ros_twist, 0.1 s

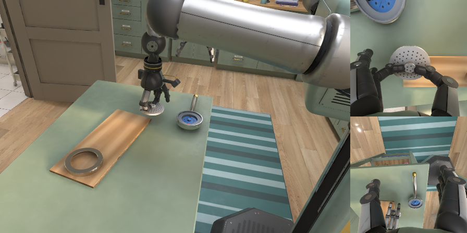R 516 -290 976, -1 0 -100, -98 -19 1, 126, tips 0 -75 145, 23 74 147, 0 74 147, -23 74 147. L 570 19 874, 0 1 -100, 7 100 2, 17, tips 0 20 128, 23 -81 143, 0 -14 130, -23 -80 144. Base. Camera 243 717 1364, 27 -78 -56, -93 -36 6

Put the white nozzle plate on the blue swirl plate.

right_twist: {linear: {x: 0.000, y: 0.000, z: 0.000}, angular: {x: 0.00, y: 0.00, z: 0.00}}
right_gripper: {position: 0.126}
right_thumb: {thumb_x: 0.000, thumb_y: 0.000, thumb_z: 0.000}
right_index: {index_x: 0.000, index_y: 0.000, index_z: 0.000}
right_middle: {middle_x: 0.000, middle_y: 0.000, middle_z: 0.000}
right_ring: {ring_x: 0.000, ring_y: 0.000, ring_z: 0.000}
left_twist: {linear: {x: -0.243, y: -0.095, z: -0.001}, angular: {x: -0.02, y: -0.02, z: 1.72}}
left_gripper: {position: 0.002}
left_thumb: {thumb_x: 0.000, thumb_y: 0.000, thumb_z: 0.000}
left_index: {index_x: 0.000, index_y: 0.000, index_z: 0.000}
left_middle: {middle_x: 0.000, middle_y: 0.000, middle_z: 0.000}
left_ring: {ring_x: 0.000, ring_y: 0.000, ring_z: 0.000}
cmd_vel: {linear: {x: 0.000, y: 0.000}, angular: {z: 0.00}}
